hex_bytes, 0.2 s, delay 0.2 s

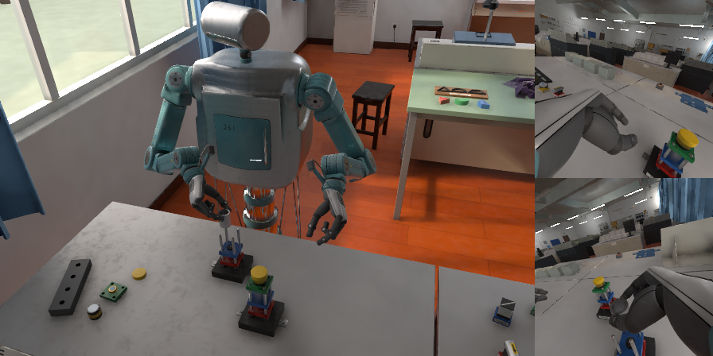R -154 751 963, 77 56 -32, -38 0 -93, 16, tips 15 25 124, 15 67 125, 6 45 62. L 102 751 851, -64 62 -46, -59 0 81, 11, tips 15 -28 124, 15 -66 125, 6 -44 74. Base. Camera 1770, -2 55 84, 100 4 0

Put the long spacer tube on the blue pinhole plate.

7D180282E800800800FCB800800800800800800800800800800800800800800800E04800800800800800800800800800800800800
